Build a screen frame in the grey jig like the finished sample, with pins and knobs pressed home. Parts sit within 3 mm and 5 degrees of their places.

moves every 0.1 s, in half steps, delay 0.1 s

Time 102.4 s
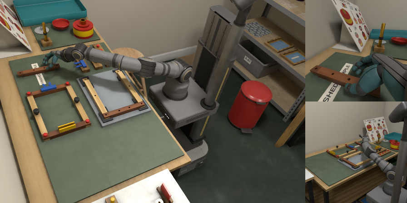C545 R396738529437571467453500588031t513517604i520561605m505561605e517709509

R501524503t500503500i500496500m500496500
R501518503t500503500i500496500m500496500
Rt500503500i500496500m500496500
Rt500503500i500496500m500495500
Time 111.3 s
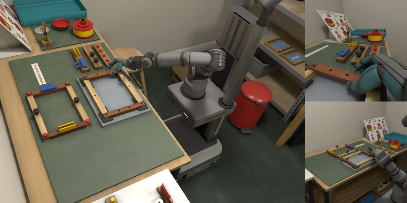C545 R474737527434566464451499587019t512522604i520554605m505554605e592685505

hold
hold
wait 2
Rt501506498i500497499m500497499
R499498502t501500500i500499500m500499500
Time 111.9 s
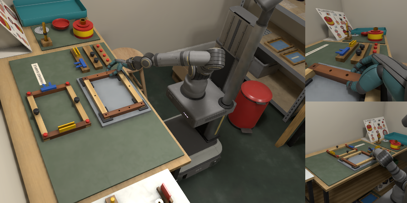C545 R474738527434566464451499587019t512522604i520554605m505554605e592685505

Rt500499500i500501500m500501500
Rt500499500i500502500m500502500
Rt499499500i500503500m500503500
Rt500498500i500503500m500503500
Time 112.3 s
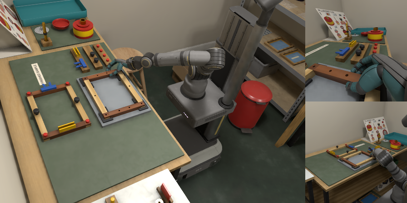C545 R474737528434566464451499587024t513520604i520556605m505556605e592685506

Rt500492500i500509500m500509500
Rt500491500i500510500m500510500
Rt500493500
hold
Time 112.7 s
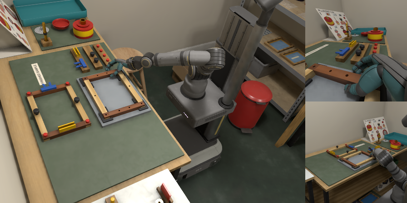C545 R474737528434566464451499587041t512512604i520566605m505566605e592685506

hold
R498480499t500505500i500497500m500497500
R497460501501496498500t501504500i500499500m500499500
R495446509505486491500t501508500i500497500m500497500
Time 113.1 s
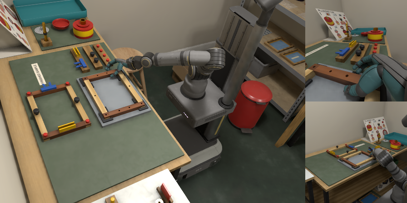C545 R474735528434566463451499587039t512514604i520565605m505565605e592685505

R492446521509476482500t500502500i500497500m501497500
R489458534516468476500t500504500
R486470542518464475500t500499500m500498500
R486480542521462474500t500499500
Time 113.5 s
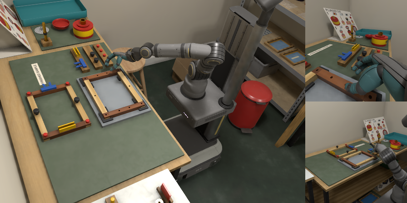C545 R473729531447575460439500579032t513518604i520563605m506563605e590679513

R486486542523460475500
R486490537522460476500
R486494535524460477500
R487494534525460480500
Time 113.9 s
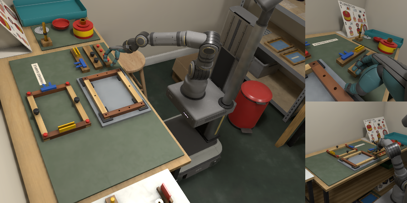C545 R472727537466585460424500565033t513516604i520563605m505562605e584674524

R488494530527462480500
R488494530528462483500
R489494528528462483500
R488496530529460486500
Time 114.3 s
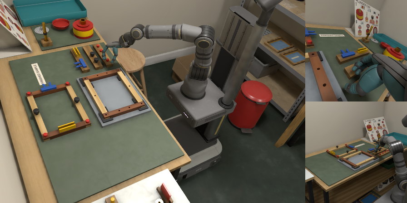C545 R470727542482593468413500548033t513516604i520563605m505562605e579673531

R488498530529460486500
R490498532530460488500
R489500534532460489500
R487504538531462491500
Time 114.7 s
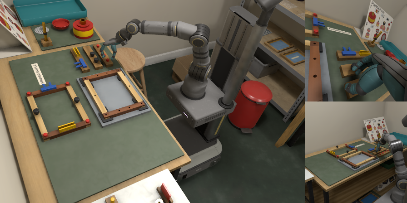C545 R469727547494598481404500529033t513516604i520563605m505562605e574674532

R489510541531462493500
R489520539527466496500
R491526533525472497500
R493522523518480498500
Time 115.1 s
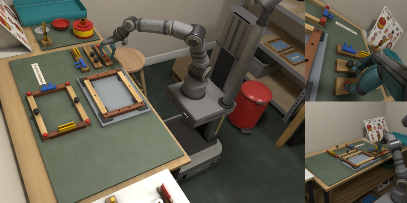C545 R468729553500600496401500511033t513516604i520563605m505562605e569675533

hold
hold
hold
hold
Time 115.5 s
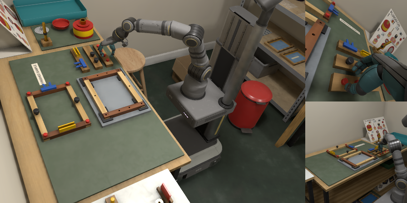C545 R468731555500600500400500506033t513516604i520563605m505562605e568676534

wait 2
R503504499
R505510498
R505516498
R505522498
R503526499
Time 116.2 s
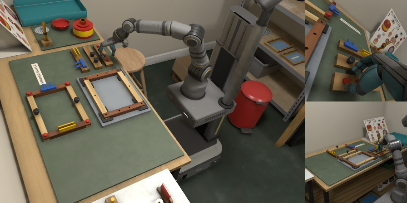C545 R468732554500600500400500506033t513516604i520563605m505562605e569676534

R501528498
R500524500
R500518500
hold
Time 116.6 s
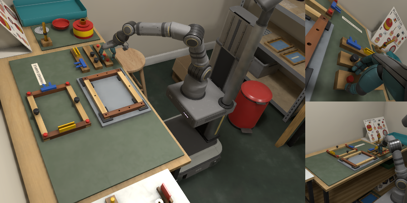C545 R469736554500600500400500506033t513516604i520563605m505562605e569676533

R500506500
hold
hold
hold
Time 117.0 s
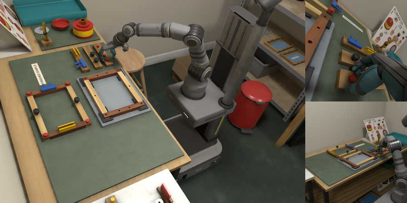C545 R469737554500600500400500506033t513516604i520563605m505562605e569676533

Rt500502500i500498500m500497500
Rt500504500i500495500m500495500
Rt500504500m500495500
Rt500504500i500495500m500495500
Rt500504500i500495500m500495500
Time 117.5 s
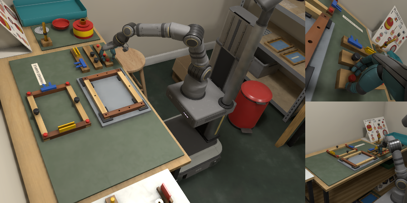C545 R469737554500600500400500506026t513520604i520558605m505558605e569676533

Rt500504500i500495500m500495500
Rt500504500i500495500m500495500
Rt500504500i500495500m500495500
Rt500504500i500495500m500495500
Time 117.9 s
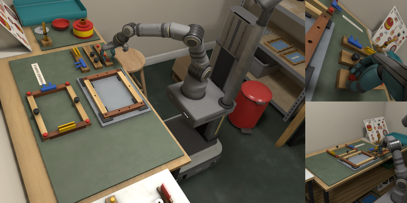C545 R469737554500600500400500506016t513524604i520553605m505552605e569676533

Rt500504500i500495500m500495500
Rt500504500i500495500m500500499
R500502500t500499500i500494500
Rt500505499i500498499m500496498
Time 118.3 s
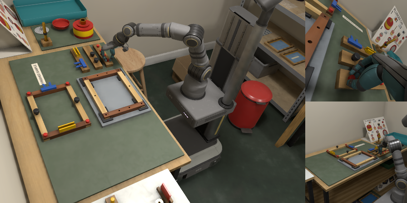C545 R469737554500600500400500506010t513526605i520548606m505550606e569676533

Rt501512496i499496497m500492497
Rt501515495i498495497m500491497
hold
Ri499494498
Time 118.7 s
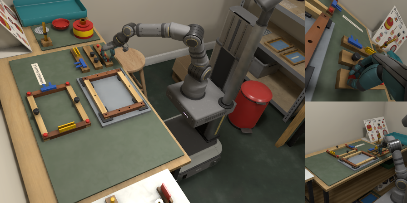C545 R469738554500600500400500506008t513528604i520547605m506549605e569676533

hold
Rm499491497
hold
hold
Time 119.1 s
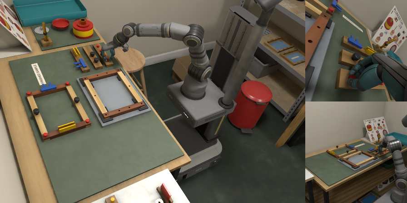C545 R469738554500600500400500506007t513528604i521547605m505549606e569676533

hold
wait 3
R500486500
R501470498
R501450492498498499500
